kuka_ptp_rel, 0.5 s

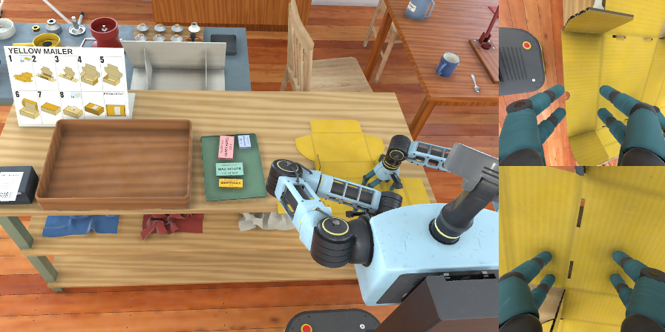R joints 69 30 -89 89 -109 80 140, 475 -101 16, 0 0 -100, -20 98 0, 80, tips 19 -48 131, 19 49 131, -19 49 131, -19 -47 131. L joints 71 21 -101 131 -133 96 110, 305 18 68, 33 1 -94, 94 -1 33, 46, tips 19 31 131, 19 -31 131, -19 -31 131, -19 31 131. Torso joints 699. Base. Camera -372 525 1275, 60 -10 -79, -7 -99 7

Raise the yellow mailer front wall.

R: GRIP(77.4)
R: SET_middle({middle_x 0.0, middle_y -1.0, middle_z -0.2})
R: SET_ring({ring_x 0.0, ring_y -1.3, ring_z -0.5})
L: PTP_REL {A1 -1.30, A2 -2.89, A3 -2.41, A4 -2.32, A5 -3.89, A6 0.03, A7 1.60}
L: GRIP(46.1)
